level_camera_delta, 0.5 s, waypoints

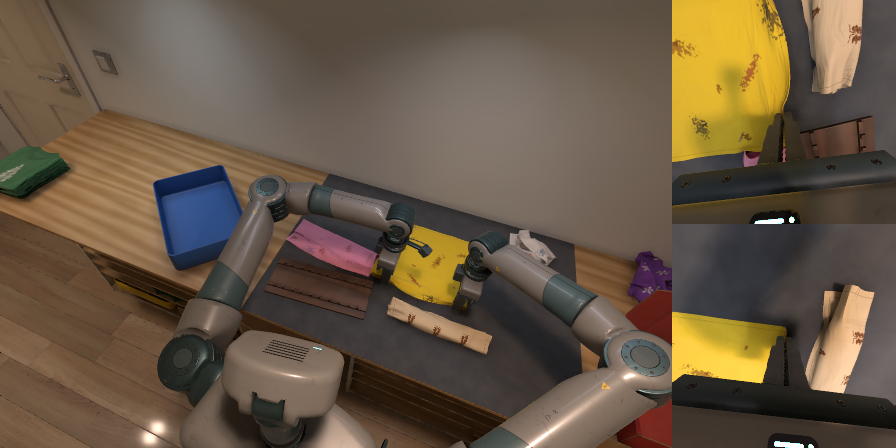R 378 907 520, 0 100 0, -39 0 -92, 3. L 180 905 602, 0 100 0, -39 0 -92, 5. Base. Camera 1820, 3 74 67, 100 -3 0

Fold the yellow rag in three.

R511466486500500500503 L510467488500501500495 B500500500
